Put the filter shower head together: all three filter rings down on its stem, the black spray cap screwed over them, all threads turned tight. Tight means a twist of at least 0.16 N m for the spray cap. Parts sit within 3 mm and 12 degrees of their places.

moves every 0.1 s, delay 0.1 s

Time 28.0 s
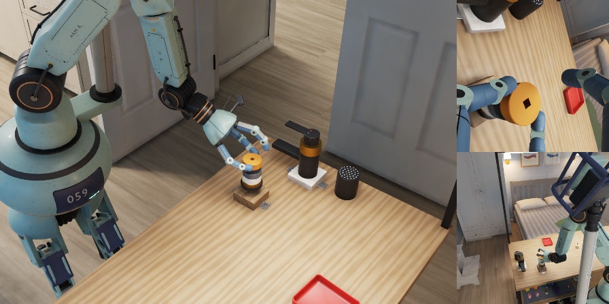C540 R517734528577557470496459409056t500472646i538522646m473524650e448614537

R500508500
R500508500
R500508499
R500507499
hold
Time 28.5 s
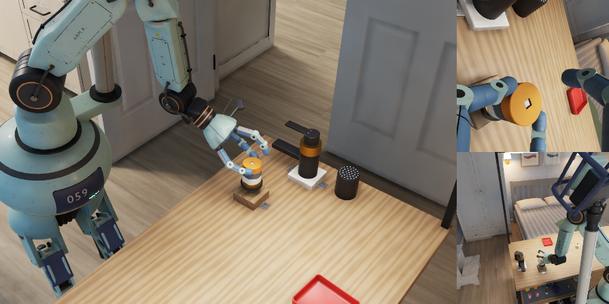C540 R517738528577557470496459409055t500472645i538522646m474525650e451617538

Rt500491503
R500504499t500486504
Rt500483504
Rt500492502m507492498
Rt500504499m500498500
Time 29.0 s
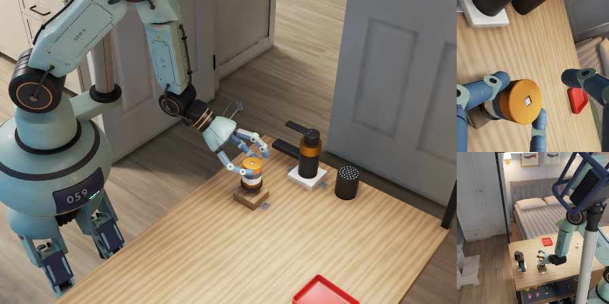C540 R517739527577557470495458409059t500460649i538522646m479521648e452618537

R501500503t500510498i501501500m497503501
R501499503t500506497i503502500m494502500
R501497502t500499499i505503500m494502500
R501487501t500485499i514508500m478508497
R503476500500499500500i509505500m476505496
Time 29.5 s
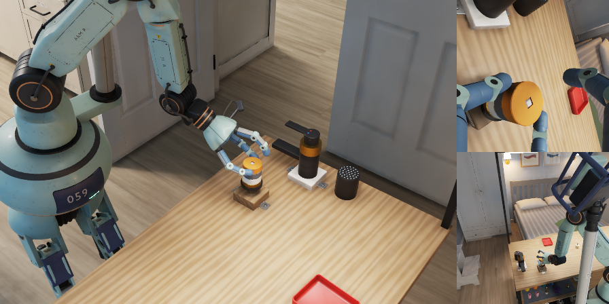C540 R517738528577557470496458409063t500465647i540523646m474526649e452617538

R515468499500494499500i504502500m483501497
R530465498500490499500i496498500m495496499
R541468497501486499500i495497500m502496501
R547473497501484499500m503497501
R546481496501483499500
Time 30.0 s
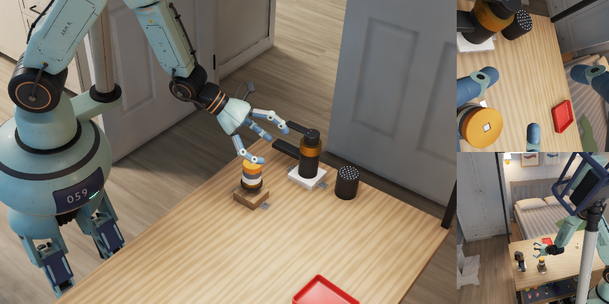C540 R529722528581556481508459409087t500451646i545526647m455527646e440609533

R543487495500481499500
R538493495500481498500m501499500
R534497495501483498500i499500500
R532501496501483499500
R531504496500482499500
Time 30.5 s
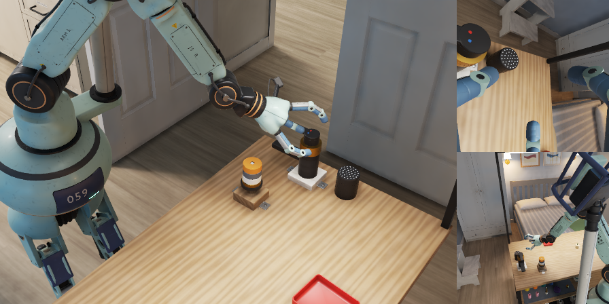C540 R552715526583554509536459416084t500451646i544525647m457525647e445613525

R529506497501482498500
R529509497501481498500
R526514498500481498500
R524518500500480498500
R521522502501481498500
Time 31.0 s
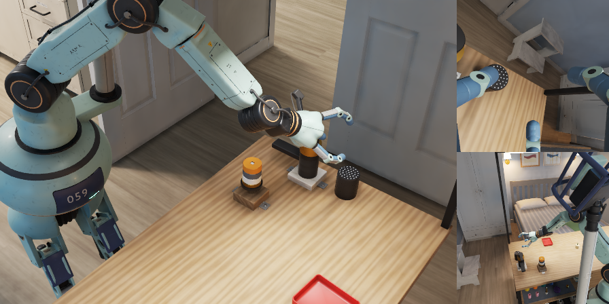C540 R567719526576552538562458433083t500450646i543525647m457525647e457627516

R518527503501481499500
R514530504501482499500
R510530504500484498500
R506524504500488498500
R503518503500492499500
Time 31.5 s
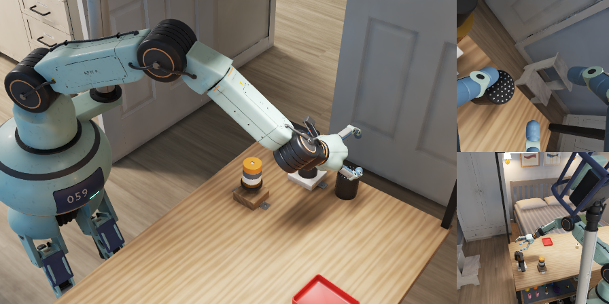C540 R575734528560551562580457458083t500450646i543525647m457525647e470652509

R501509502
R500503501501499500500
R500500500
hold
R501501501
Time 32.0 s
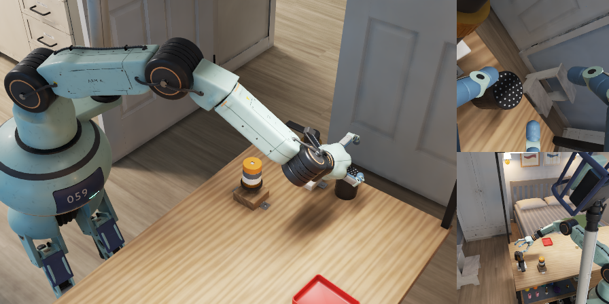C540 R576739529555550567583457464083t500450646i543525647m457525647e472659508

R504507507
R507514512
R507519513
R506521511
R504520507
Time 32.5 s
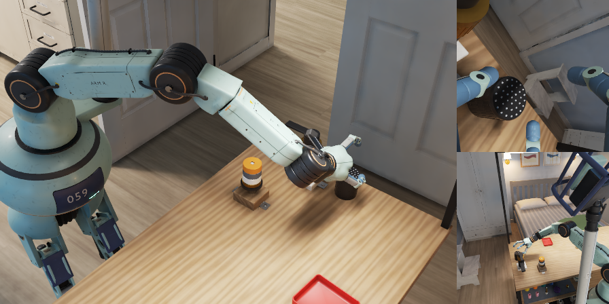C540 R578744533555550567583457464083t500450646i543525647m457525647e474664510

R503518502
R501514500
R501510500
R500505501
R500502501
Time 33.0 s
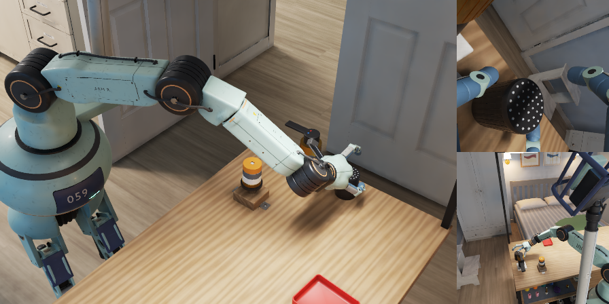C540 R580753535555550567583457463083t500450646i543525647m457525647e476672511

hold
hold
Rt500514500m514491500
hold
Rm513492500
Rt500508500m512493499
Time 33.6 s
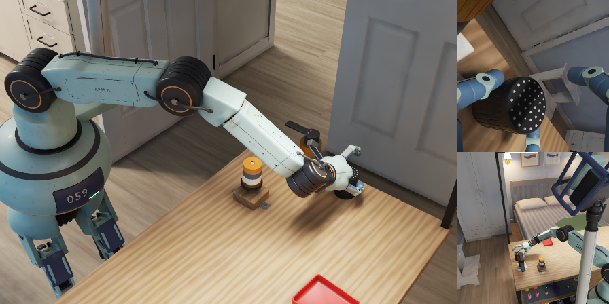C540 R580754535555550567583457463072t500459647i543525647m465521647e476672511

Rt500511499m515489497
Rt500515498
Rt500519496
Rt500521494
Rt500521493
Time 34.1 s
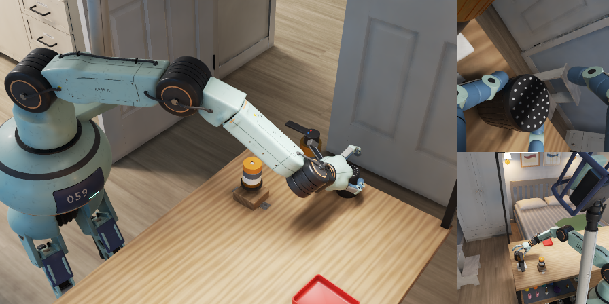C540 R580754535555550567583457463068t500462648i543525647m470524648e476672511

hold
hold
R500489499
R501476498500501500500
R504463496500504500500
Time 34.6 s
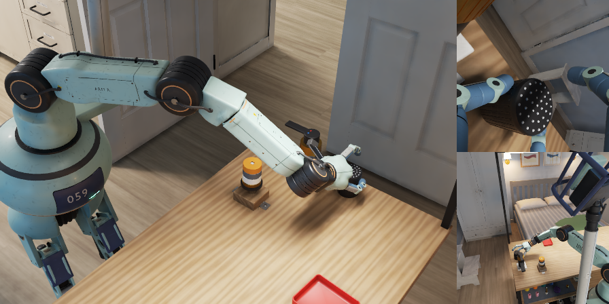C540 R580752535555550567583457463067t500468646i543525647m468528649e476671511

R505454493500507501500
R496453492500511502500
R484456494500514502500
R469463498500514502500
R457473502500513502500
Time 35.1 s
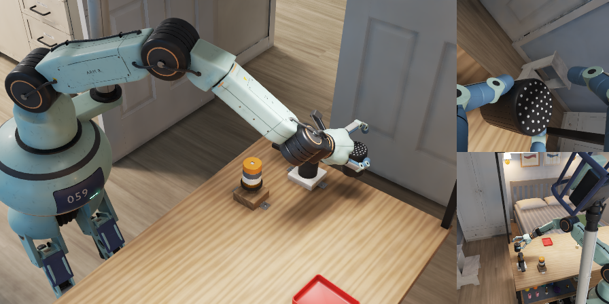C540 R579729531565551557576459450067t500468646i543525647m468528649e469646513

R451480505500513502500
R449487507500511503500
R449493508500509502500
R448496508500509502500
R448499509501508502500
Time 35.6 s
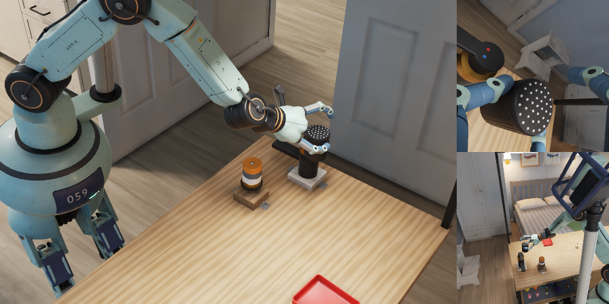C540 R553718533575553540564461434067t500468646i543525647m468528649e450619519

R448502510501506502500
R453504509500505501500
R459504508500504501500
R468504507500503501500
R478503505500503501500
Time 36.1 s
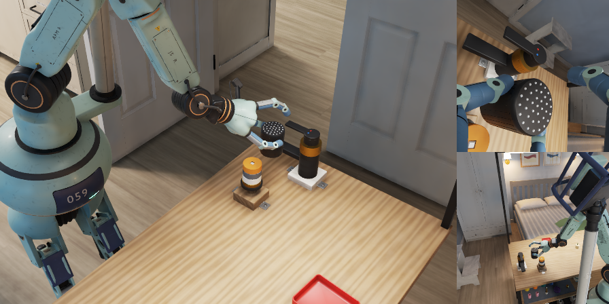C540 R527719537578554531555462426067t500468646i543525647m468528649e437608523

R489501503
R497500501
hold
hold
R496501491499499500500
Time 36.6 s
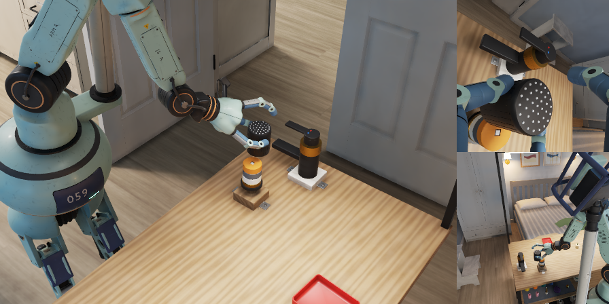C540 R521720538579555529554463424067t500468646i543525647m468528649e435606524

R492502482498498499500
R491502479497498499500
R492503481
R495505489
R498508496499500500500
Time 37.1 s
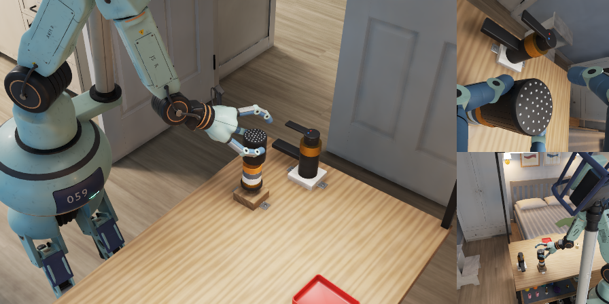C540 R517721530579555529555460427067t500468646i543525647m468528649e433607520

R500511499
R500512500
R500515500
R500518500
R500520500
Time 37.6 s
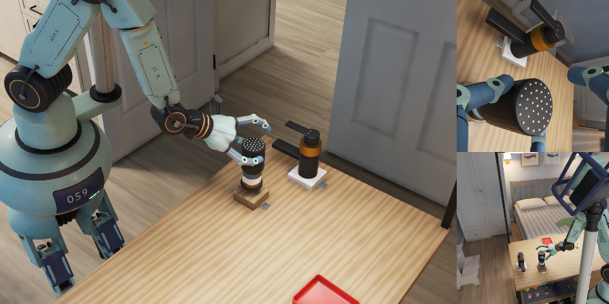C540 R517727529579555528555459427067t500468646i543525647m468528649e439610517

R500519500
R500516500
R500513500
R500509501
R500506500
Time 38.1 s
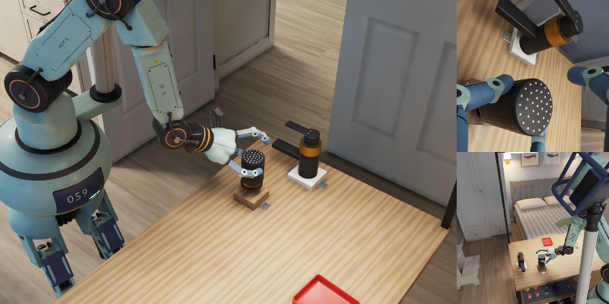C540 R517736529579555528555459427067t500468646i543525647m468528649e446617514

R500503500
hold
hold
Rt500496501m510486498
Rt500499500m503495500
Ri501501500m499501500
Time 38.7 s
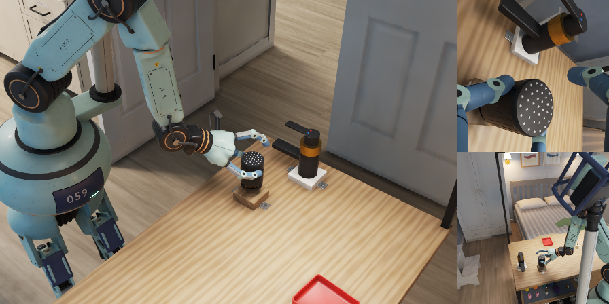C540 R516738529579555528555459427067t500468646i543525647m468529649e447618514

Rt500500499i503502500m496502500
Rt500497500i505503500m494503500
Rt500484500i507504500m489502498
Rt500484501i503501500m491497499
Rt500489501i498499500m494495499
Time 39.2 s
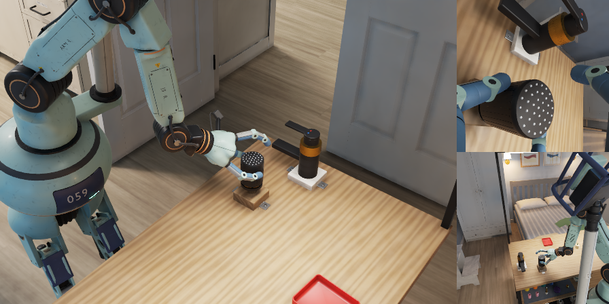C540 R517738529579555528555459427078t500462646i547528647m463531648e448619514

Rt500497500i494496500m498494499
R500499500i494496500m500496499
R500497500
R500489500499500498500
R499478500496499497500
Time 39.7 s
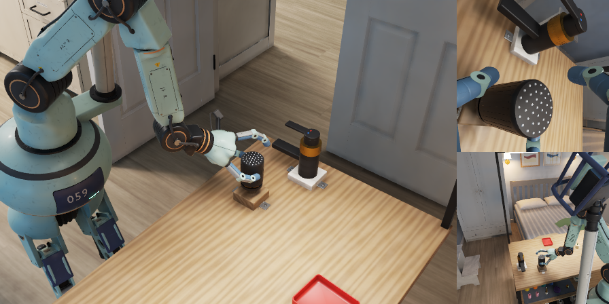C540 R517737529579555528555459427083t500451646i543525647m457525647e447618514

R499470500483494498500
R499468501469488500500
R499473501460482501500
R499482500458477502500
R500491499460474504500
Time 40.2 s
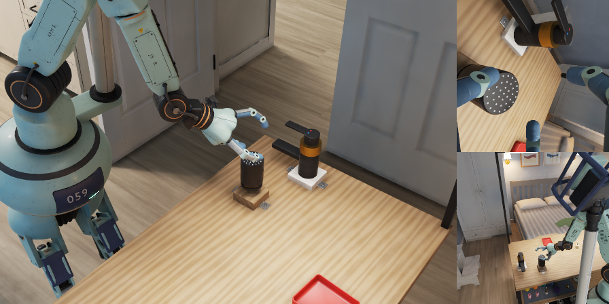C540 R516723529576562517563433460082t500451646i542524647m458525647e432605523

R500496499462472507500
R500498500469477512500
R500499500476483516500
R500499500485491518500
R500499499490495518500
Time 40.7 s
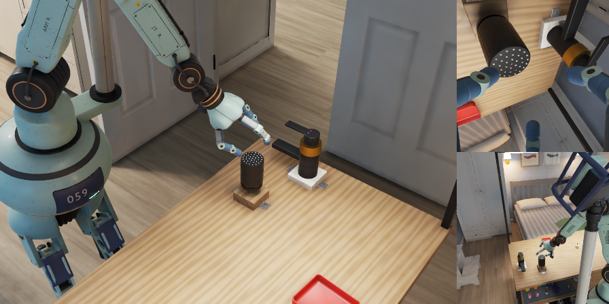C540 R516721528559580502575444534082t500451646i542524647m458525647e426601529

R501499499489487517500
R501499500486475515500
R500500500485466514500
R500500500486461513500
R501500500488458512500
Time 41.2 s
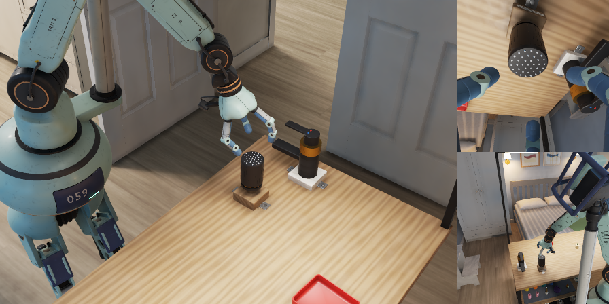C540 R515721528534594495568479571082t500451646i542524647m458525647e430603531

R502501500490456512500
R502505500493456512500
R501511500495455512500
R501515500496453510500
R501518499497453508500
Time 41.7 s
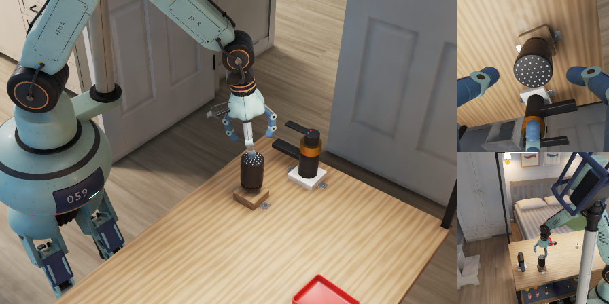C540 R516724528514599498494503600082t500451646i542524647m458525647e438608530

R500520499498452507500
R500522500498452505500
R501522500499455503500
R501519500500460503500
R500514500500469502500
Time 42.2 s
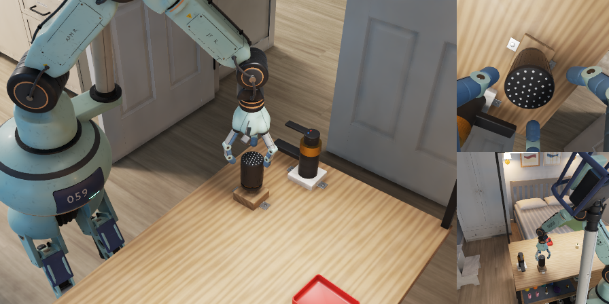C540 R516735528502600500418502558082t500451646i542524647m458525647e448615529

R500510500500477501500
R500505500500488500500
hold
hold
R500500500500501500500t500506500i495497500m505497500
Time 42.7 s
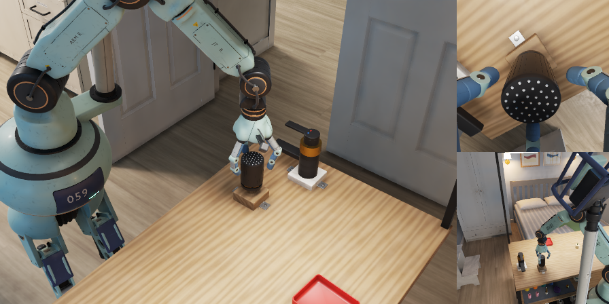C540 R516740528500600500403500526082t500451646i542524647m458525647e451618529

R500500499t500512500i490494500m510494500
R501500499500502500500t500512500i490494500m510494500
R501500499t500512500i489494500m510494500
R501500499500502500500t500502500i496498499m504498499
R500500499500503500500t500511497i485492495m514492495
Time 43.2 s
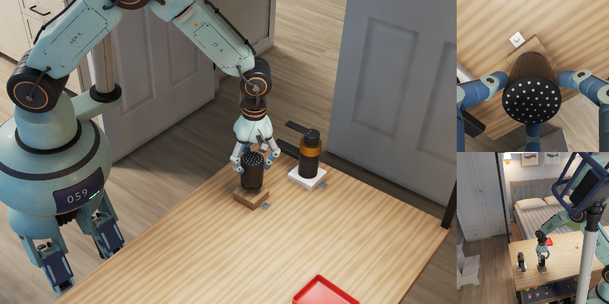C540 R516740528500600500404500528060t500462647i533519647m467519647e451618529

R500500499500504500500t500523491i472484486m527484487
R500500499500508500500t500531486i464479479m534480480
R500499499499525500500i466479480m533481481
R500499499499544501500
R500499499500552500500t500528488i468478480
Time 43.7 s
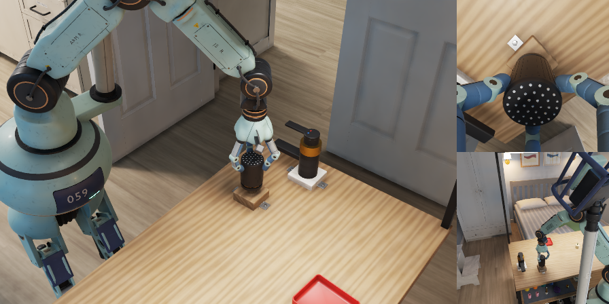C540 R516740527500600500411500547051t500465645i528518646m472516645e452618529

R499499499499554500500
R499499499499555500500i468477480
R499499499499555501500
R499499499499554501500
R499499500499554500500
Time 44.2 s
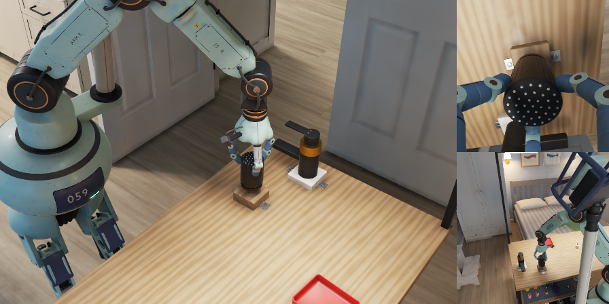C540 R516740527500600500492500600051t500466645i528518646m472516645e452618529

R498499500499554500500
R498499500500554501500
R498499500500553501500
R498499500499554501500
R498499500499554501500
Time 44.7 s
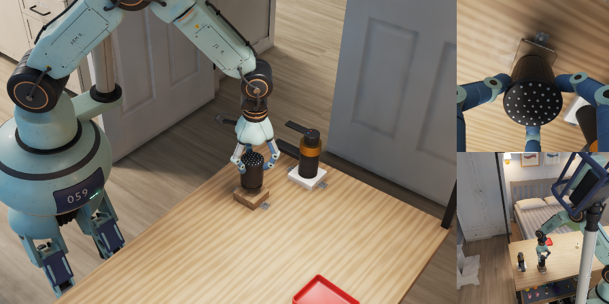C540 R517740527500600501581499559051t500466645i529518646m472517645e452618528

R498499501499554501500
R499499501500553501500
R499499501500554501500i468476480
R499499501499555501500
R499499501499554501500
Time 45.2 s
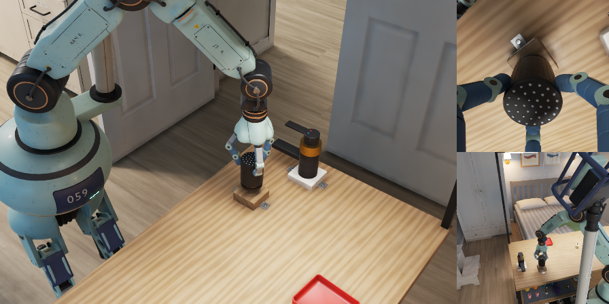C540 R516740527500600500593500463051t500466645i529518645m472517645e452618528

R499499501500553500500
R499499501500553500500
R500498501500554501500
R500498501500554501500
R500499501500554500500
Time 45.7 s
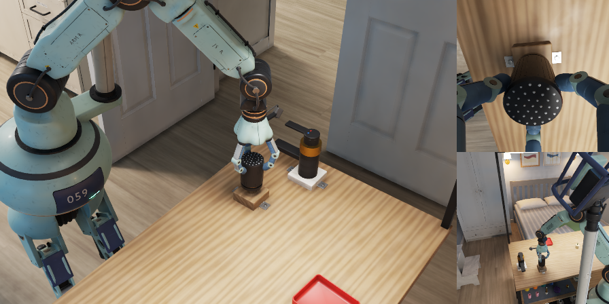C540 R516740527500600500516500401051t500465645i529517645m472517645e452618528

R500499501500553500500
R500498501500553500500
R501499500499554501500
R501499500500553501500
R500498500500550500500
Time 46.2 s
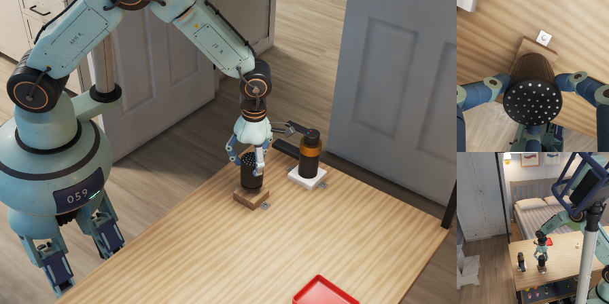C540 R516740527500600500425500434051t500465645i529517645m472517645e452618529

R500498500500531500500
R500499500500511500500
R500498499500502500500
hold
Rt500522492i475482487m525485488
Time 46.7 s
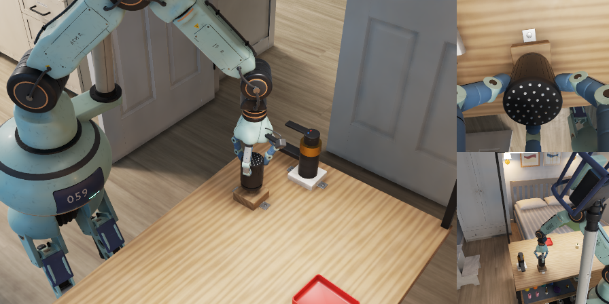C540 R516740527500600500403500477051t500465645i529517646m472516645e452618529

R500498499500498500500t500508498i491493497m509495497
R500499499500496500500t500499500i501500500m499500500
R500499500500495500500t500497500i503501500m498502500
R500499500500490500500t500497500i503501500m498502500
R500499500500473500500
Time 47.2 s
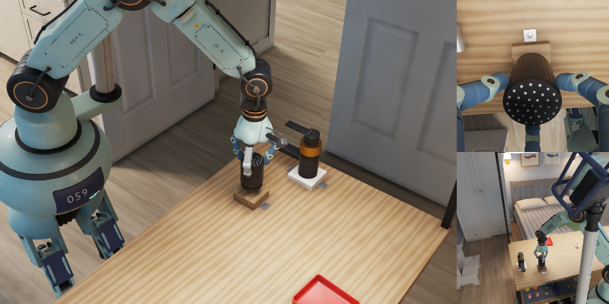C540 R516740527500600500404500471057t500462646i531519646m470517645e452618529

R500500500501456500500
R500500500501448500500t500501500
R500500499501446500500t500499500i502501500m498501500
R500500500501446500500
R500501500501447500500m497501501
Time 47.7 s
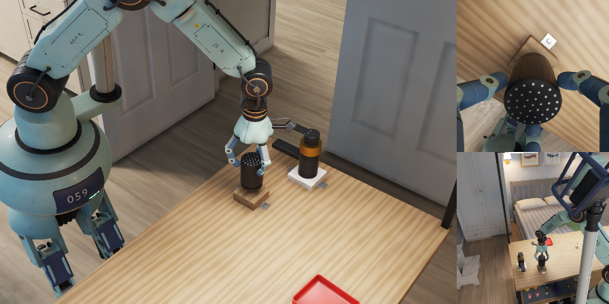C540 R516740527500600500460500408060t500461646i533519646m468519645e452618529

R500500500501446499500t500499501m497501501
R500500500501446499500t500499501i501501501
R500500500500447500500
R500500500500446500500
R500500500501447500500
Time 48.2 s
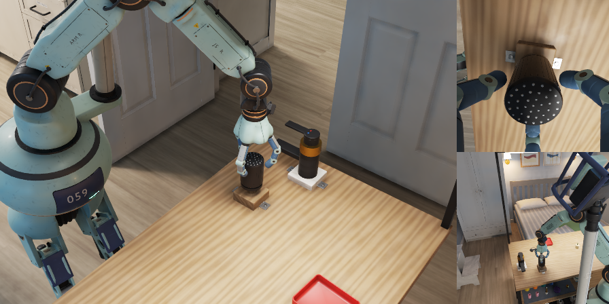C540 R516740527500600500558500418065t500459647i535521647m465520646e452618529

R500500500501447500500
R500500500501446500500
R500500500500446500500
R500500500500447500500
R500500500501446500500
